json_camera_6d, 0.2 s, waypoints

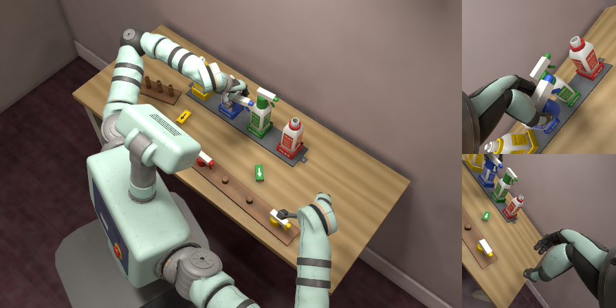R 218 157 1169, -1 52 85, 48 -74 46, 40, tips 12 13 105, 20 65 106, 6 66 105. L 21 -170 1473, -1 52 85, -75 57 -35, 29, tips 13 -17 104, 20 -58 105, 5 -59 105. Base. Camera 1385, 0 -52 -85
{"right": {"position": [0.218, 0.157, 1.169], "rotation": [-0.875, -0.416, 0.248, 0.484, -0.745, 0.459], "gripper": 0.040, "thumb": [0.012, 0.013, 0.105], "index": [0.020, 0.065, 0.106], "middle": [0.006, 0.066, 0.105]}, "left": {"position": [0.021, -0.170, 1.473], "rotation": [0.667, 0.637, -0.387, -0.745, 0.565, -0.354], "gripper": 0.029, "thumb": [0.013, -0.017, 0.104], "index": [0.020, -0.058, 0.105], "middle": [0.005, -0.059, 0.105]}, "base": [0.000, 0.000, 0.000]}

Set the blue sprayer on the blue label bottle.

{"right": {"position": [0.218, 0.157, 1.168], "rotation": [-0.875, -0.417, 0.248, 0.485, -0.744, 0.459], "gripper": 0.041, "thumb": [0.013, 0.012, 0.105], "index": [0.020, 0.065, 0.106], "middle": [0.006, 0.066, 0.105]}, "left": {"position": [0.013, -0.224, 1.479], "rotation": [0.711, 0.601, -0.365, -0.703, 0.605, -0.373], "gripper": 0.014, "thumb": [0.014, -0.034, 0.100], "index": [0.019, -0.050, 0.103], "middle": [0.005, -0.050, 0.102]}, "base": [0.000, 0.000, 0.000]}
